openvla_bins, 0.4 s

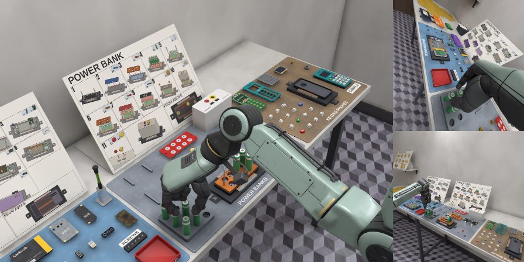R -25 180 958, 3 77 64, -100 5 -1, 13, tips 19 33 148, 20 79 150, 8 52 89, -13 48 80. Base. Camera 1665, -3 -77 -64

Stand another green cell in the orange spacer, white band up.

128 132 131 128 128 128 29 128 128 128 128 128 128 128 128 128 128 128 128 128 128 128
